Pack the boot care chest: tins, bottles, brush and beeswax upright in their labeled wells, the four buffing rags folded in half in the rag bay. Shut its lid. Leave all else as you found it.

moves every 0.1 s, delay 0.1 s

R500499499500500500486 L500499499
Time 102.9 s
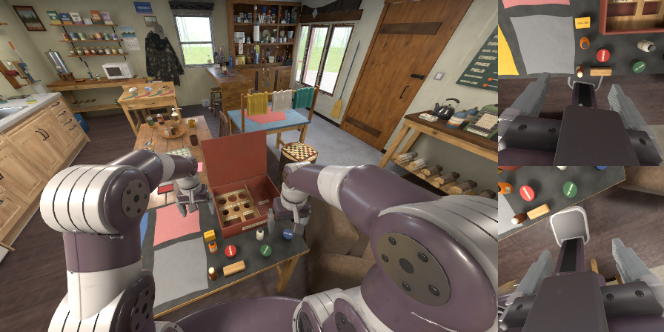C539 R526627326501600500599499512094e537537266 L445639348499600500599501512094e445545288

R500500499500499500500
R500501499500498500500
R500504499500495500500
R500506499500492500500
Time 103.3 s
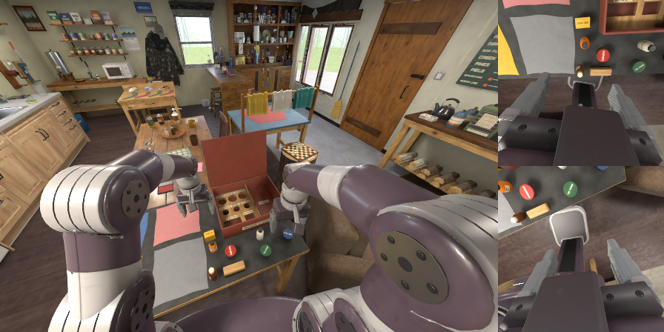C539 R526628326501600500599499516080e537537266 L445638348499600500599501512094e445545288

R500509500500489500500
R500512500500486500500
R499514500501484500500
R499514499501483500500
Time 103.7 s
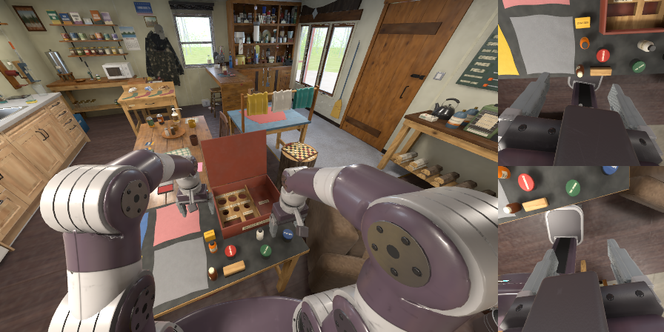C539 R526633326501600500594499535080e536538269 L445639348499600500599501512094e445545288

R500513499500483500500
R500513499500483500500
R500514500500483500500
R500513500500484500500
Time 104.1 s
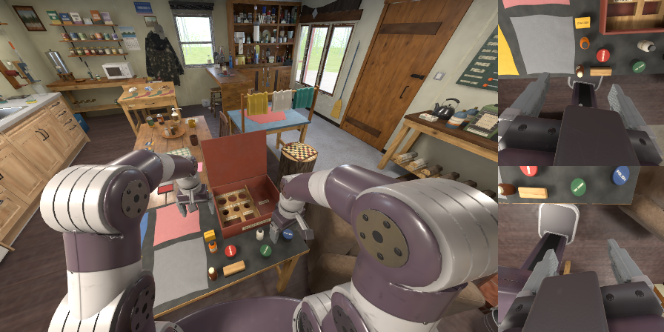C539 R526639326501600500582500557080e536538274 L445638348499600500599501512094e445545288

R500513500500484500500
R499513499501484500500
R499514499501483500500
R500514500500483500500
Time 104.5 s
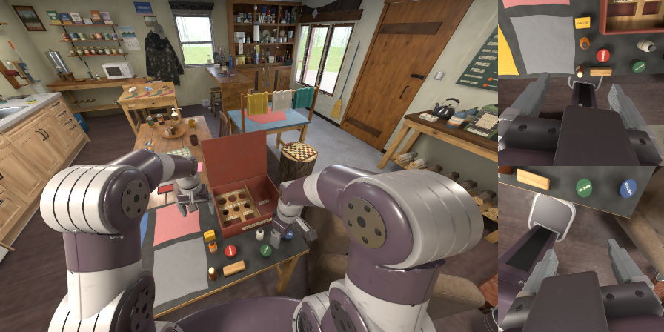C539 R526646327501600500566499575080e535540278 L445639348499600500599501512094e445545288

R500513500500484501500
R500513500500484501500
R500513500501484500500
R500513500501484500500
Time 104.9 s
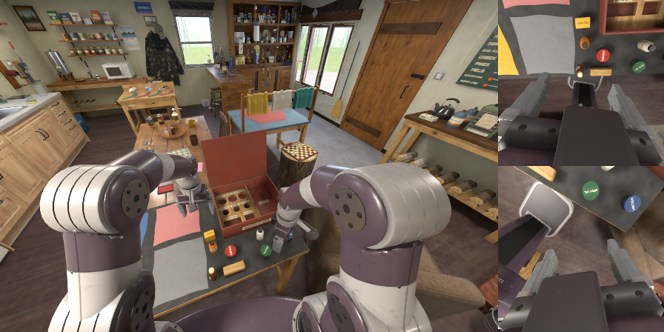C539 R526652327500600500545500589080e534541283 L445639348499600500599501512094e445545288

R500513499500483500500
R500513500500483500500
R499513500501484500500
R499513500501484500500
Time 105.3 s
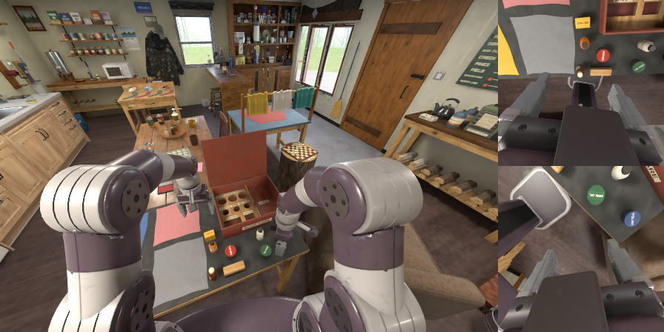C539 R525658328500600500522500597080e533543289 L445639348499600500599501512094e445545288

R500513499500484500500
R500513499500484500500
R500513500501483500500
R500514499501483500500
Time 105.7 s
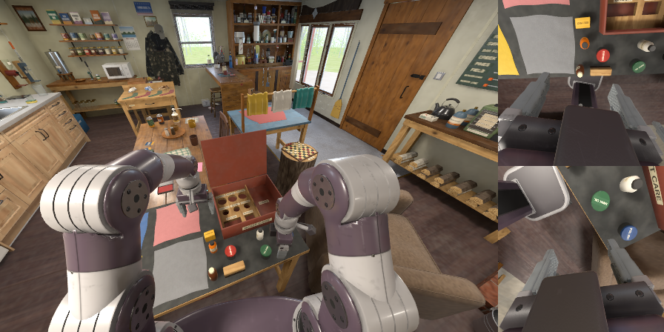C539 R525664328500600500498500600080e531546294 L445639348499600500599501512094e445545288

R500514499500483500500
R500514500500484500500e496507516
R500512500500485500500e497507514
R500509500501488500500e497506510
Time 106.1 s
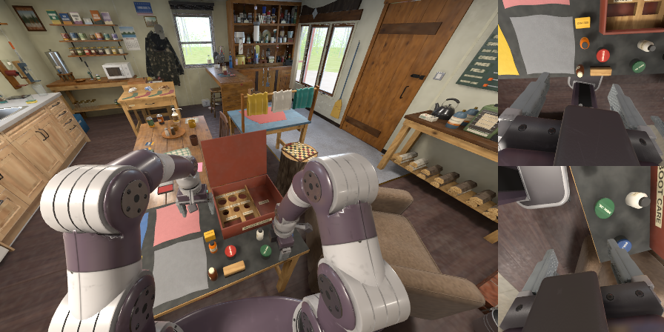C539 R525670328500600500474500597080e530550300 L445639348499600500599501512094e445545288

R500506499501492500500e498504506
R500503498500495500500e499503504
Re499502502
R500500499
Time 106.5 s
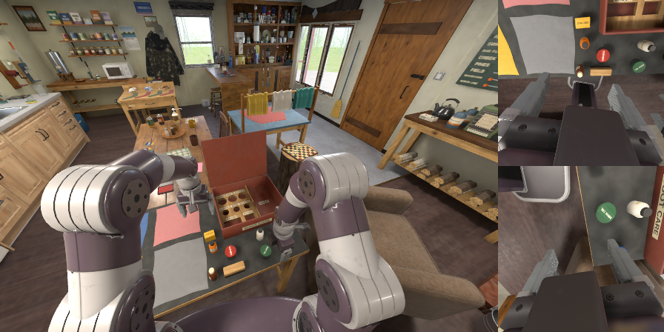C539 R525672328500600500466500594080e530551302 L445639348499600500599501512094e445545288

hold
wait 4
R500498498
hold
hold
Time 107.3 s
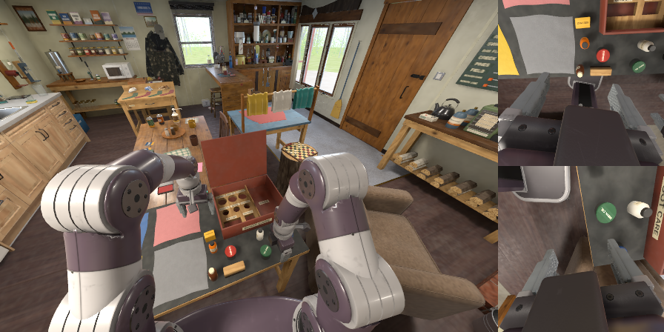C539 R525672328500600500466500594080e530551302 L445639348499600500599501512094e445545288

R500500499500500500496
R499502500
R498505502
R498510504
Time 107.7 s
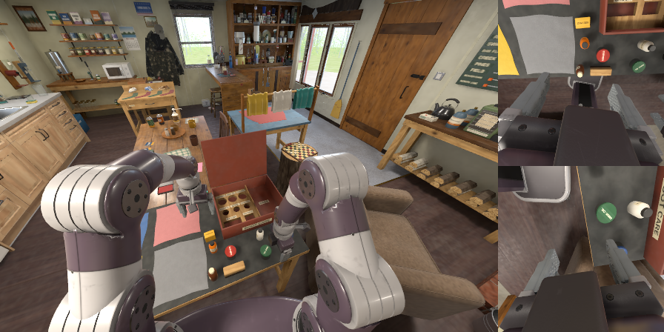C539 R525673328500600500466500594076e529552303 L445639348499600500599501512094e445545288

R497515506
R495520510
R493525512
R493527512
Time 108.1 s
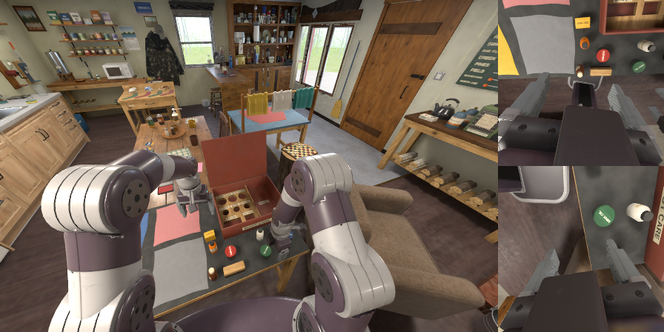C539 R523681332500600499466501594076e527559312 L445639348499600500599501512094e445545288

R493528513
R494527513
R494527512
R493527512
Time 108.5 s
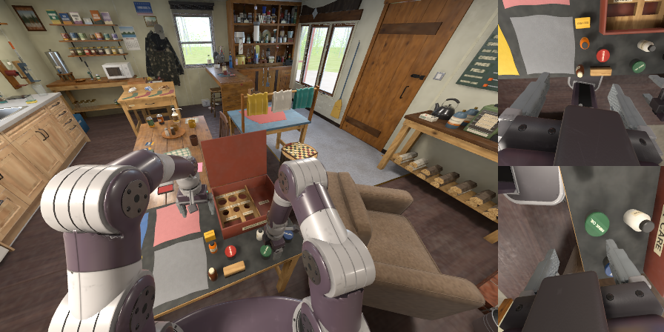C539 R520693338500600499466501594076e524570321 L446639348499600500599501512094e445545288

R493526513
R494522511
R496517508
R498511505
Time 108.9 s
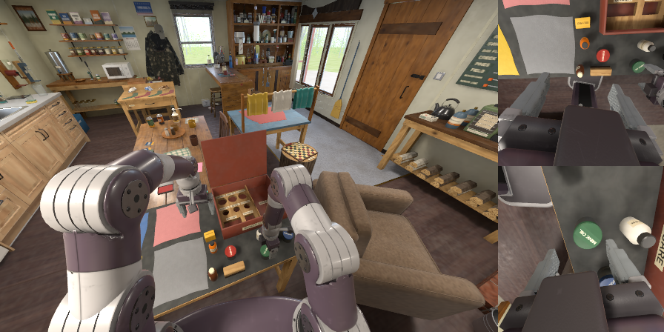C539 R518704343500600499466501594076e521579327 L446639348499600500599501512094e445545288

R499506503
R499502501
hold
hold
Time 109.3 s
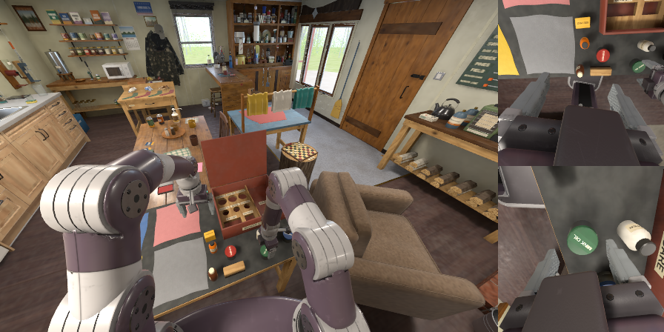C539 R517706345500600500466500594076e521581328 L446639348499600500599500512094e445545288

hold
R500502499
R500507500
R500514500
R500519501501500500500
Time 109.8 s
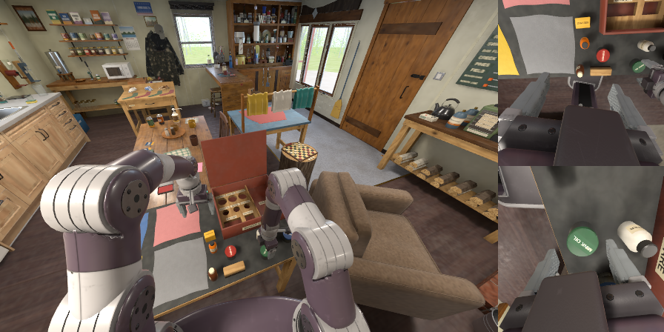C539 R517709345500600500466500594076e520584330 L446639348499600500599500512094e445545288

R500522501
R500522501
R501516500
R501509500
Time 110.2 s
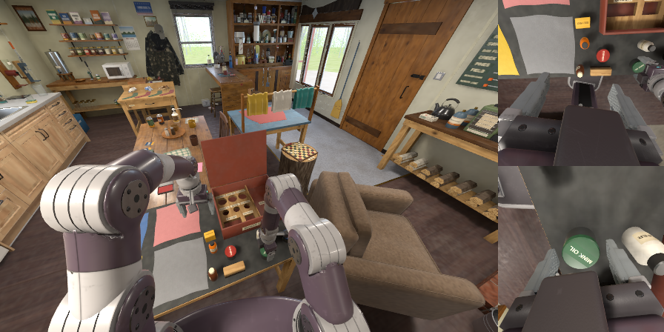C539 R517718345500600500466500594076e520593332 L446639348499600500599500512094e445545288

R500503500
hold
hold
hold
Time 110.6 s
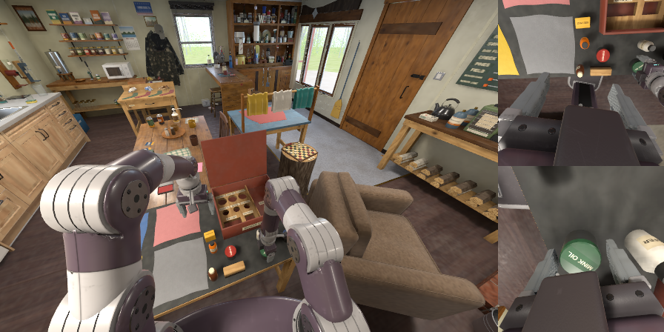C539 R517720346500600500466500594076e520594333 L446639348499600500599500512094e445545288

R500500499500499500495
hold
R500499499500500500495
hold
R500499500501500500495
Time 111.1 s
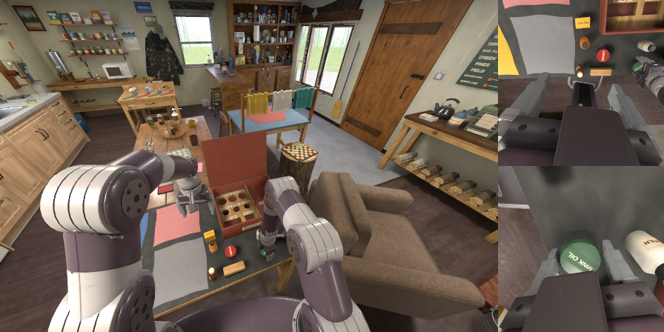C539 R517720346500600500465500594066e519594333 L446639348499600500599500512094e445545288

hold
R500499499500500500495
hold
R500499499500500500495
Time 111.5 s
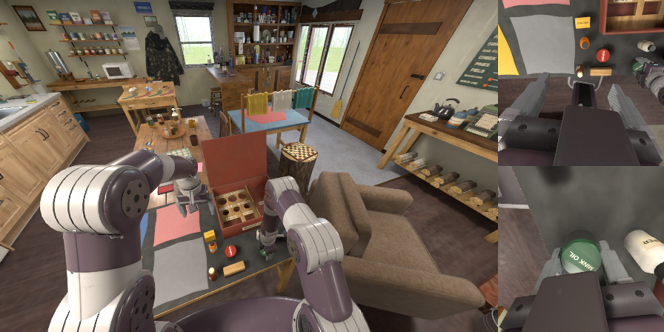C539 R517720346500600501465500594057e519594333 L446639348499600500599500512094e445545288

hold
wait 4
R500496499
R500492499
R500485499
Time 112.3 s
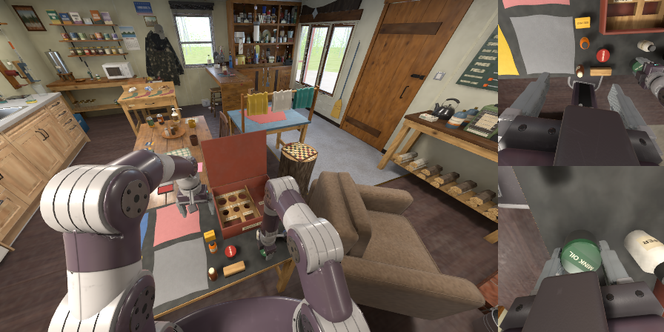C539 R517719346500600501465499594056e520592332 L446639348499600500599500512094e445545288

R500477500
R500469500
R500463501499501500500
R498461504
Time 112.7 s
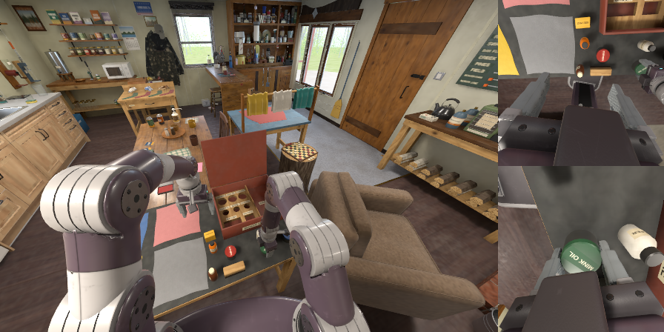C539 R517709346500600501465499594056e521582328 L446639348499600500599500512094e445545288

R497461507
R496462509
R495463511
R495469510
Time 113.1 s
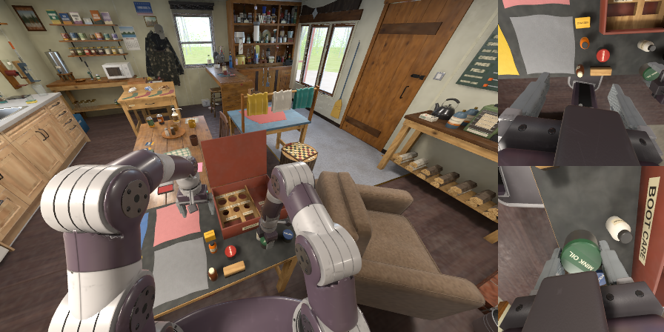C539 R516692349500600500466500594056e522569322 L446639348499600500599500512094e445545288

R496476508
R498484505
R499489503
R500495501
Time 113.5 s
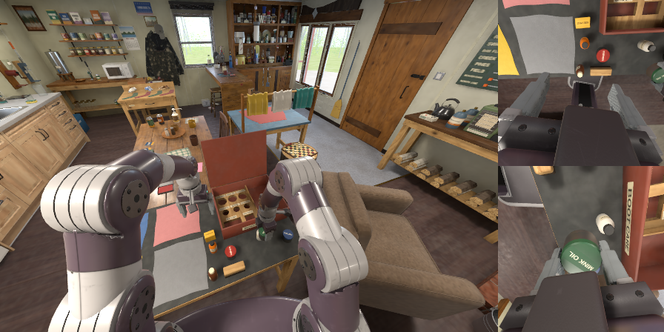C539 R515683353500600500466500594056e523565319 L446639348499600500599500512094e445545288

hold
R500499499
hold
B501500501
B508501506
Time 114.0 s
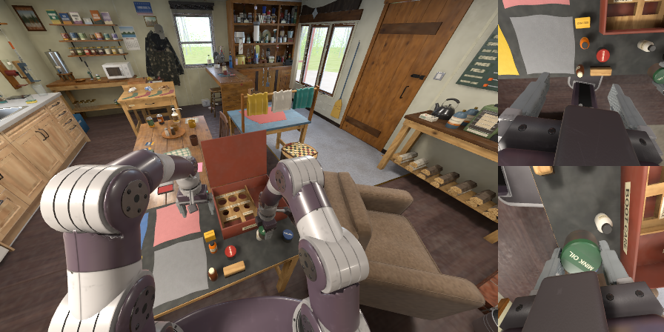C539 R514683353500600500466500594056e523565319 L446639348499600500599500512094e445545288

B520502516
B534504528
B545506537
B552507543
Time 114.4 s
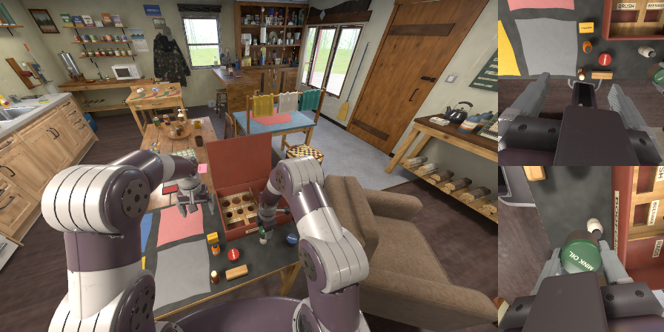C539 R514682354500600501466499594056e520565325 L445638349499600501599501512094e443545293

B554507545
B552507543
B545506537
B535504529
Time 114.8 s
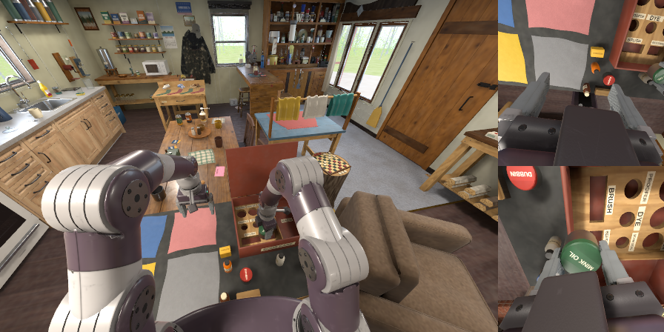C540 R515683352500600500466501594056e521565320 L446639347500600500599500512094e444545288

B522503519
hold
hold
hold
